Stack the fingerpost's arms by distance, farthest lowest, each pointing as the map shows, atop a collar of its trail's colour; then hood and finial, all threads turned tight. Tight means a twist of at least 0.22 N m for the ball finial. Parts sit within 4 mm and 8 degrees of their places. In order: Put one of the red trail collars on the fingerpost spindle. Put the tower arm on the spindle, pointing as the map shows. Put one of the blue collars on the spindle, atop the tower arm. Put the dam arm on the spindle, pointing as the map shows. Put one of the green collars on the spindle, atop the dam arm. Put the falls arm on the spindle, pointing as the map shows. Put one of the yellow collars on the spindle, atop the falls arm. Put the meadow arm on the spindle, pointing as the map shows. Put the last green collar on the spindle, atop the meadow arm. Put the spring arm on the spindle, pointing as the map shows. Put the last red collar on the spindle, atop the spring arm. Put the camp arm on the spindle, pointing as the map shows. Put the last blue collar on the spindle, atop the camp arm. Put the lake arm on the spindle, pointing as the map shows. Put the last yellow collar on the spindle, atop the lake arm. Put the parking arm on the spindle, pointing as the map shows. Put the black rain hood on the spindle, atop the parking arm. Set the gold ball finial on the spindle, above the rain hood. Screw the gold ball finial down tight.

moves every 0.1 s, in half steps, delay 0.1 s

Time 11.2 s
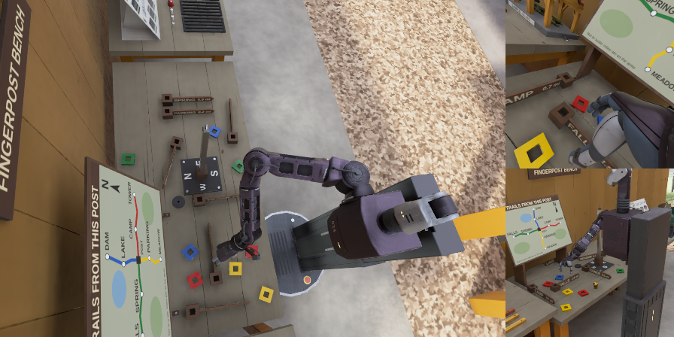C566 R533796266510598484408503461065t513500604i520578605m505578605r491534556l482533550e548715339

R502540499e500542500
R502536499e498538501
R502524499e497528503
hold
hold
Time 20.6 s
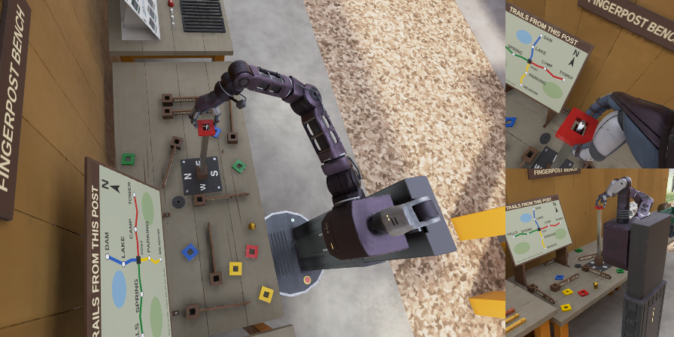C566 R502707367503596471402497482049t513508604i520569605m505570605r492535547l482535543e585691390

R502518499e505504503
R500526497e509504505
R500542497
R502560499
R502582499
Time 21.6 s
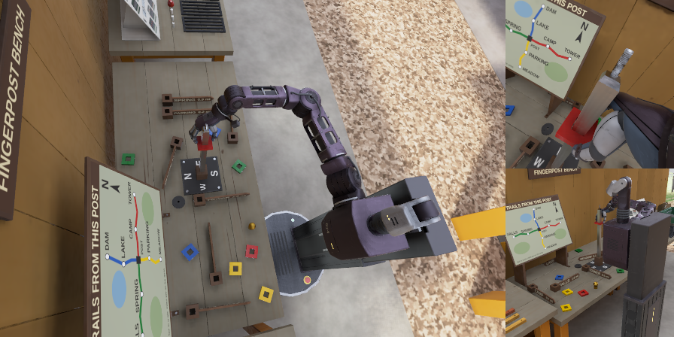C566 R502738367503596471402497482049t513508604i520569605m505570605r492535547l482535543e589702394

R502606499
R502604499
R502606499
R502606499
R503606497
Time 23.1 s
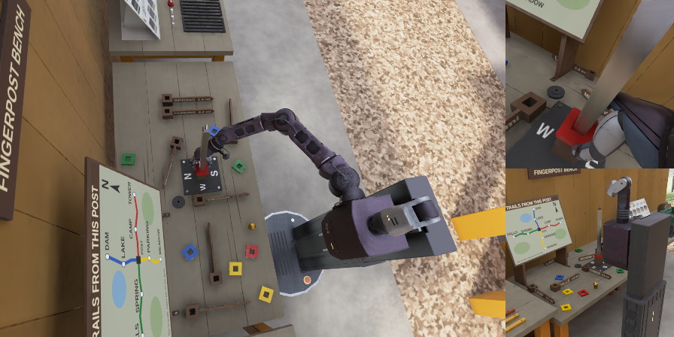C566 R502803367503596471402497482049t513508605i519570605m505570605r492535547l482535543e578724386

Rt500496500i500505500m500505500
R502498499t500491500i500510500m500509500r500500501l501498502
Rt500493500i500507500m500506500r500499505l500499502
Rt500497500i500504500r500500504l500498505
Rr500499503l500499503
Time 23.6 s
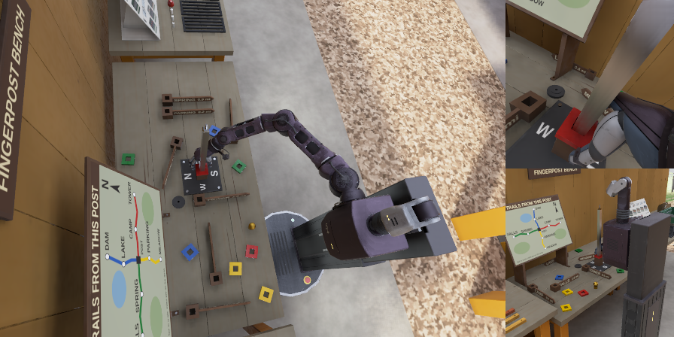C566 R502803367503596471402497482067t513499605i520579605m505578605r492535549l482534544e578725386

Ri500499500r500498503
Rr500498503l501499502
R502496499
hold
Rr500501501l500500501
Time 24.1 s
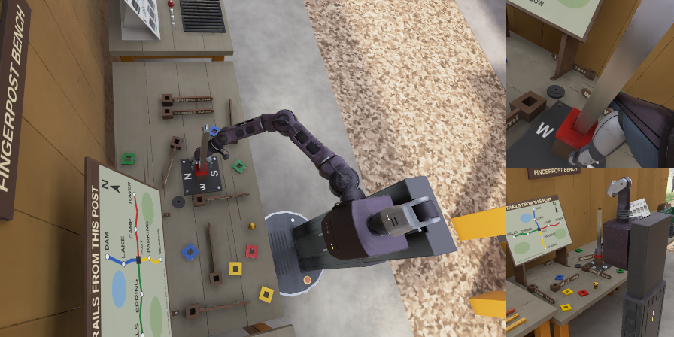C566 R502803367503596471402497482066t512500605i519578605m505579605r492533554l482532548e578725386

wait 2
R499490506l500501501
R499482514
R499474524500502500500
R500470531502504499500
R503462539503508495500
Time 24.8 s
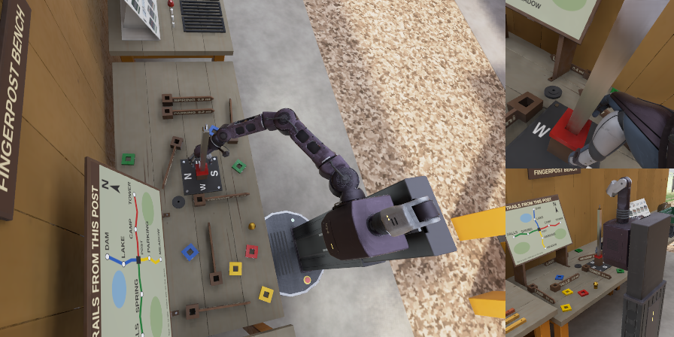C566 R502800370503596471402497483066t512500605i519578605m505579605r492534555l482533550e579724387

R508454545507514489500
R514446553507522484500t500507501i500496501m500497500l500500499
R519438559509528480500t500501500i500499500m500499500l500499500
R526438551510530477500t500509501i500496501m500496500r500500499l500500499
R529444539510532477500t501516499i500492500m500492499r500500498l500500498
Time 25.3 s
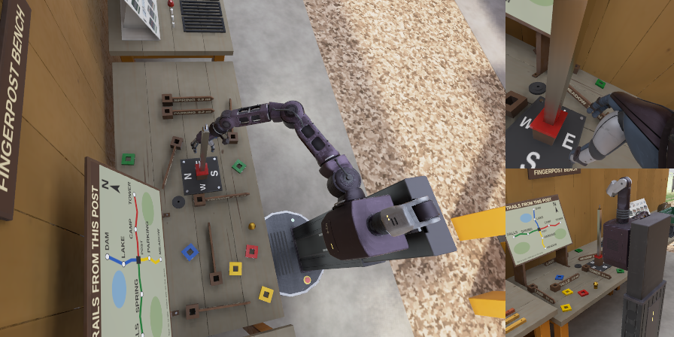C566 R504788383509596475400509498061t513503605i519576606m505577605r492534555l482533550e583715391

R533454515510534477500t500498500i500501500m500501500r500500501l501500500
R535464492511534478500t500493499l500500501
R540472470511534478500
R543478455510536481500m500502500l500500501
R545482438509536482500
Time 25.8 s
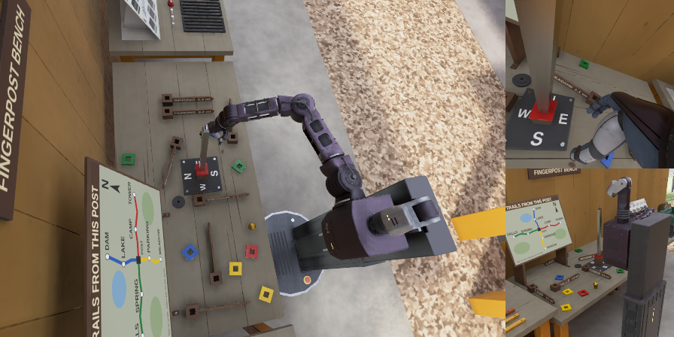C566 R513777386521595479408527528061t513503605i519577606m505577605r492534556l482533550e590710395

R546488427509536482500
R543498419507538484500
R534506415506538488500e470490486
R524516416503540495500
R514526422503540500500
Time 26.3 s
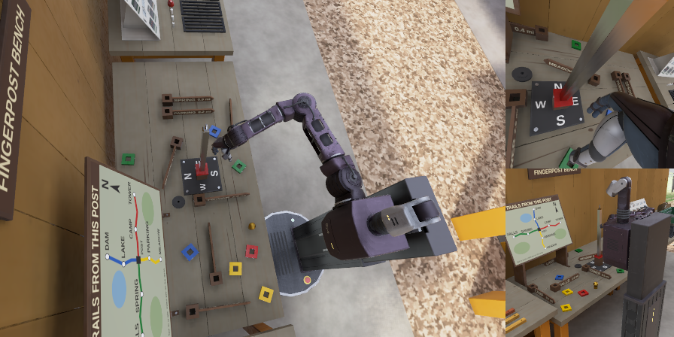C566 R524775368527594478426535558063t513501604i519577606m505577605r492534556l482533550e589708394

R500534428504540505500
R490540434503538510500
R479546440505536516500e438506458
R472552446506536521500e433508449
R465552451509534524500e436520444
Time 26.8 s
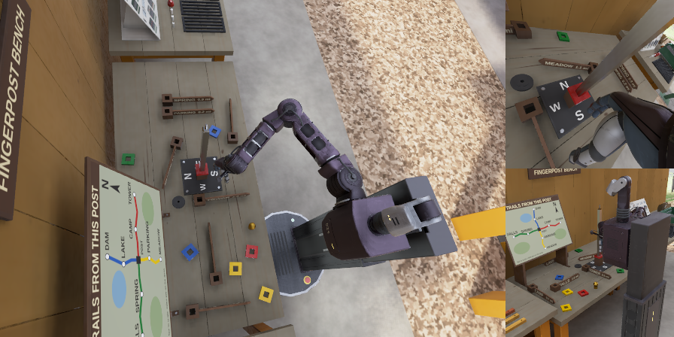C566 R523785350513596475448528581063t513501604i519577606m505577605r492534556l482533550e575709386

R462556453510532525500e440536438
R462556456513530526500e440542430
R460556457515528524500e443546423
R464550462512524521500e452544425
R469542466511520520500
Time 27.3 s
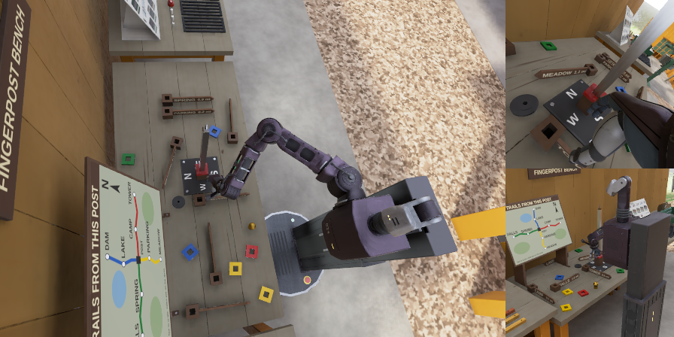C566 R514798339489598483466512593063t513501604i519577606m505577605r492534556l482533550e559717369

R479532474509516514500
R486522480508512509500
R491514486505508506500
R494508492
R499504498501502502500
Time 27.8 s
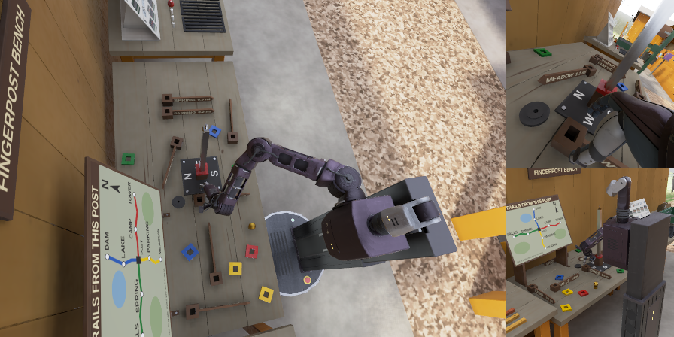C566 R507807333474596494480501598063t513501604i519577606m505577605r492534556l482533550e553725356

hold
hold
hold
R502510499
R502522499
R502534499
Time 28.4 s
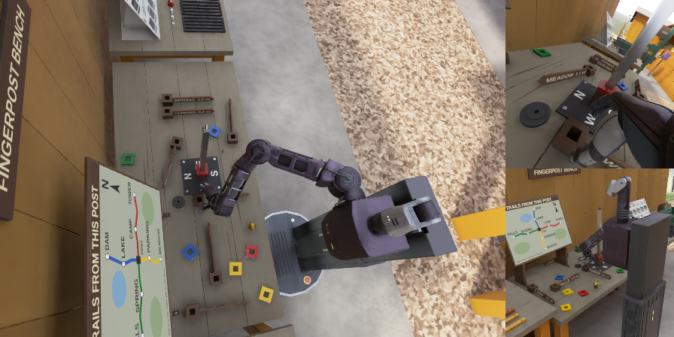C566 R506809332473596495481500598063t513501604i519577606m505577605r492534556l482533550e553727355

R502538499t500505500i500497500m500495500
R503534497
R503528497t500505500m500495500
R502518499t500505500i500497500m500495500
R502512499t500505500m500495500
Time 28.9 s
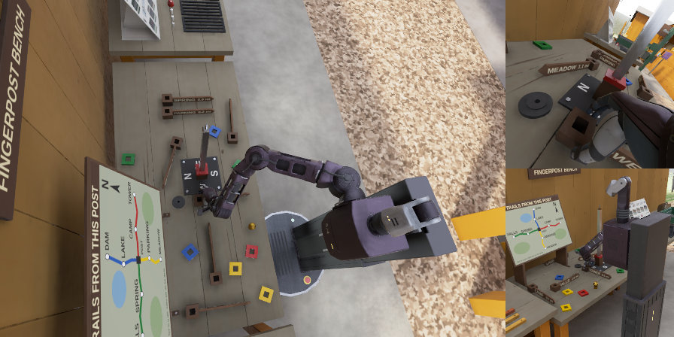C566 R506817332473596495481500598056t513505604i519575606m505573605r492534556l482533550e553732352

Ri500497500m500495500
Rt500504500i500497500m501500500
Rt500499500
Ri501497500m500501500
Ri500497500
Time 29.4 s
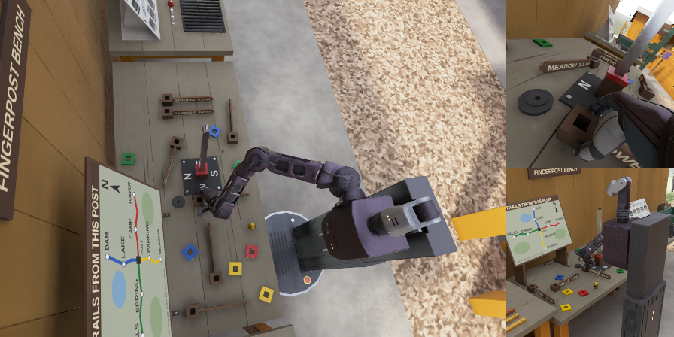C566 R506819332473596495481500598049t513509605i519571606m506570605r492534556l482533550e553734351

Ri500496500
Rt501518498i499493499m500491498r500500498l500500499
Rt503536490i499484497m499482495l500500498
Rt505548480i498477494m499477492r500500497l501500498
R502492499t505546481i498476494l501500498
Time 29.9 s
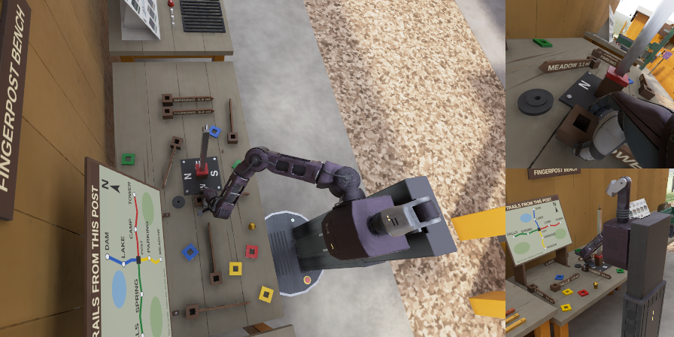C566 R506819332473596495481500598045t513511604i520568605m505568605r492534555l482533549e553734351

R502482499t505546480i498474493m500475492r500500498l501500498e497486505
R502468499498498501500r500500498e494472512
R502460499500496500500r500500498l500500498e498468520
R499446496499492498500e501462527
R498430491496484495500r500500498l500500498e502454532
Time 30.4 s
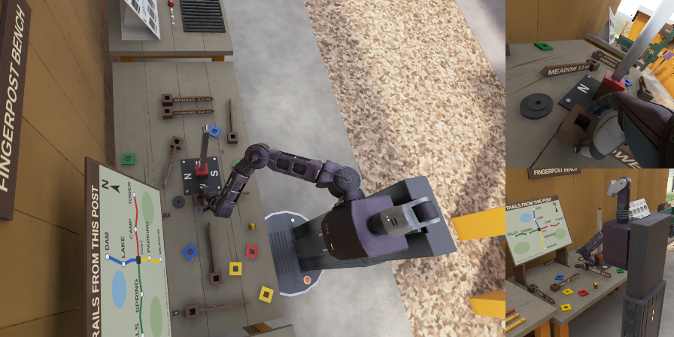C566 R506815332473596494480501598043t513512605i520568605m506568605r492534552l483533547e553729353

R497414487495476491500e507440541
R495400484493468488500r500500498l500501498e510436541
R493392482494466487500e512432537
R493388482494464487500
R493392482496464485500r499501499l500501499
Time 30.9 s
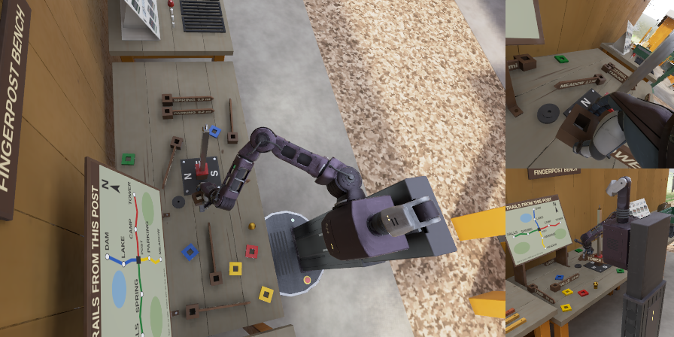C566 R505792329484597485459507591043t513512605i520568605m506568605r492533549l482534544e555715362

R493394482496464485500e513424516
R493390482496462485500e513416510
R496386483499462486500e518422509
R499386486500464487500r500501499e519436508
R500386487501462489500e521436504
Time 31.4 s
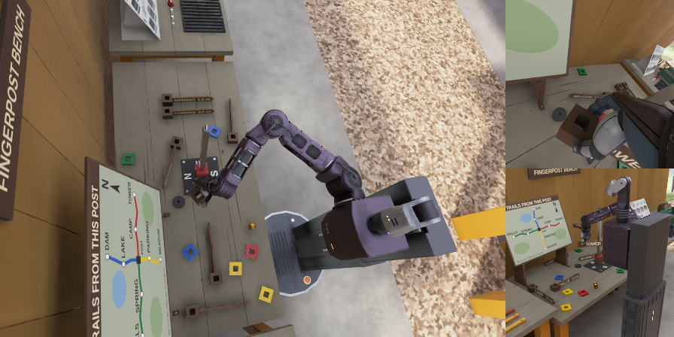C566 R504765324502598479434517573043t513512605i520568605m506568605r491534548l482535543e558696367

R502384490501462492500e524436504
R507384492502464493500e527434501
R510384497503466497500e529442504
R513384500503466500500e535442505
R517386505503468503500e539448510
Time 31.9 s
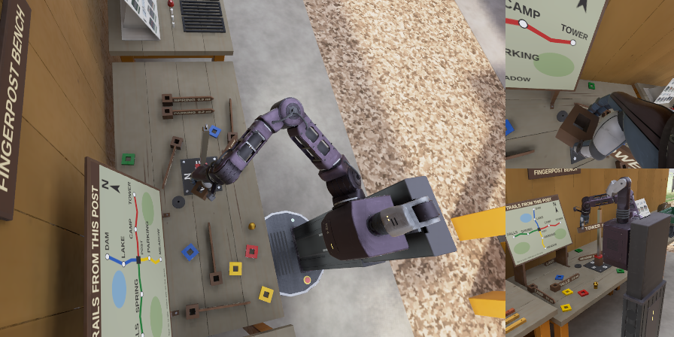C566 R504736323515597483415521549043t513512605i520568605m506568605r492535547l482535543e565680368

R523386510502470506500e544450513
R525388515501470507500e549460519
R525388524499470511500e550474527
R519396536497470513500e543494534
R513402551493468513500e539506538
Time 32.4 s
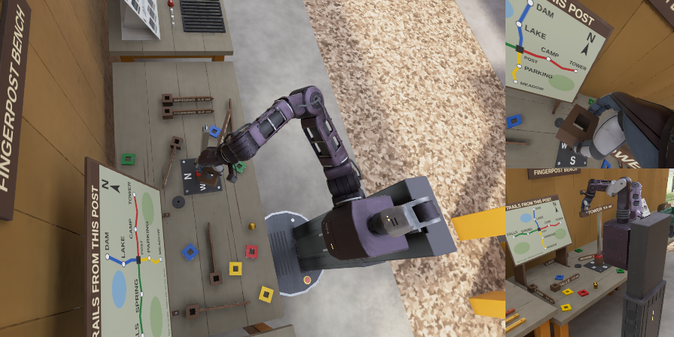C566 R509707327513598488404516523043t513512605i520568605m506568605r492535547l482535543e576668372

R503418567490466513500
R492438582487466513500
R482462595486468511500
R475484603488472510500
R474502595491478508500
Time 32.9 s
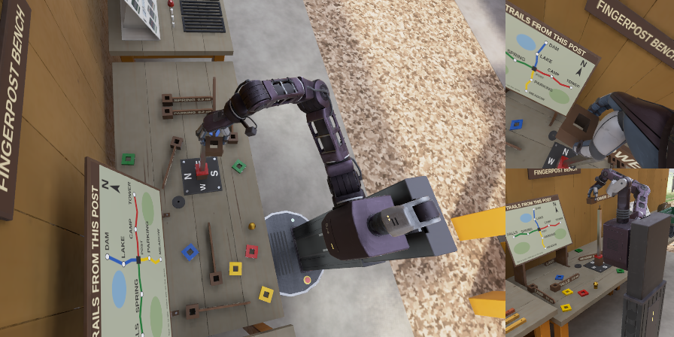C566 R508688345506598481400505494043t513512605i520568605m506568605r492535547l482535543e583674382

R479514582492486506500e499522511
R487518560495492504500
R491518543498496501500
R496514527
R499510514501498502500
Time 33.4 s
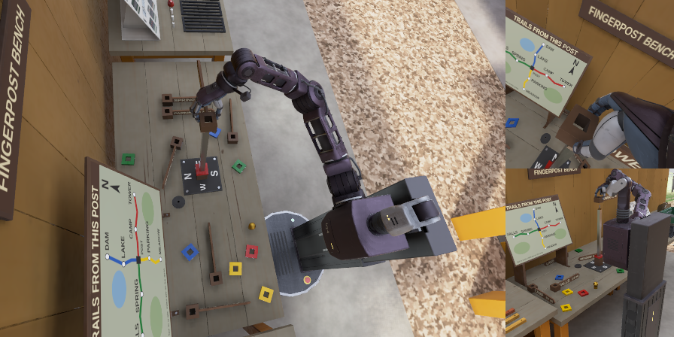C566 R503691365505597475402500481043t513512605i520568605m506568605r492535547l482535543e583680385

R499504506
hold
hold
hold
hold
hold
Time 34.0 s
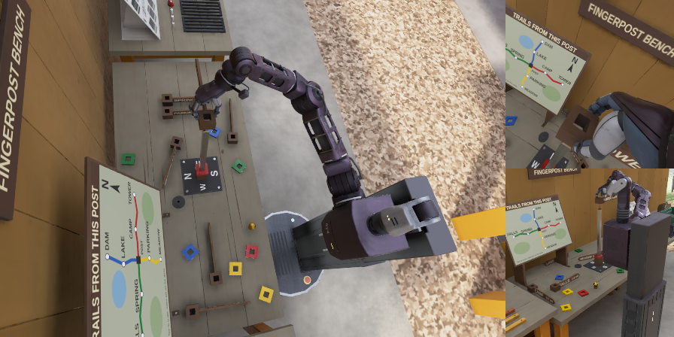C566 R502693367505597475402500481043t513512605i520568605m506568605r492535547l482535543e582681385

R503498497
Rt506547479i498475494r500501499l500501500
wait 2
R503510497499502498500
R503524497499502496500
R503536497500502497500
R503540497
R503534497
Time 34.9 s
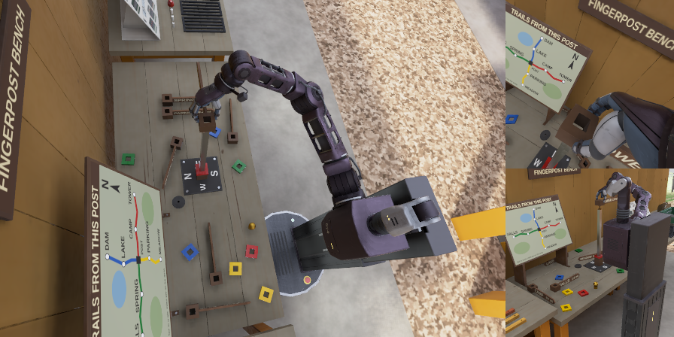C566 R502698367506597475402501482043t514512605i520568605m506568605r492536547l482536543e583683386

R503522497
R503514497
R503512497
R502516499
R502522499
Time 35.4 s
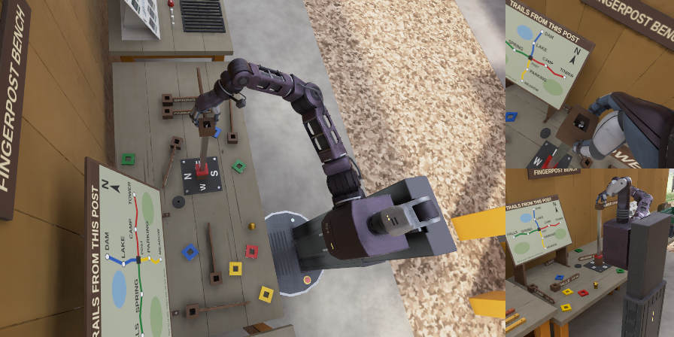C566 R503705367506597475402501482043t514512605i520568605m506568605r492536547l482536543e584687389

R503540497
R503554497
R502574496e514528514
R502590496
R502598496
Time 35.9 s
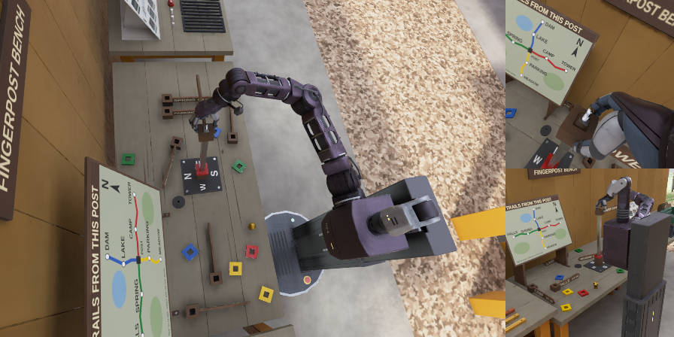C566 R502717367506597475402501482043t513512605i520568605m506568605r492536547l482536543e586692391

R503604497
R503604497
R502604496
R502604496
R503604497
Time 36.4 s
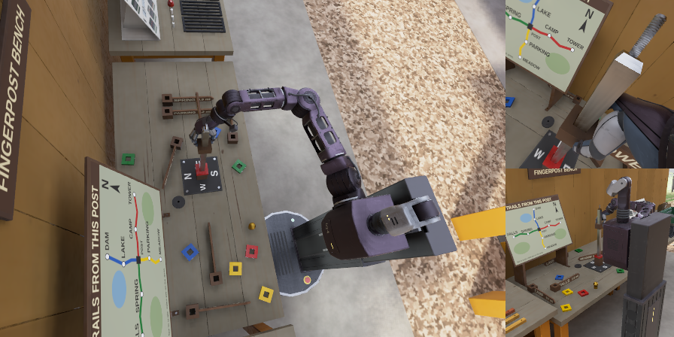C566 R502741367506597475402501482043t513512605i520568605m506568605r492536547l482536543e588701394

R503604497
R502604496
R502604496
R502602496
R502596496
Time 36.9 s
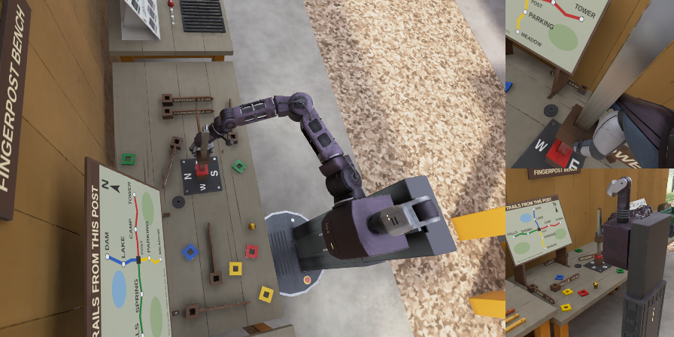C566 R502771367506597475402501482043t513512605i520568605m506568605r492536547l482536543e585707392

R502586496
R502572496
R502556496
R502540496
R502528496t504537487i499481496m498481494
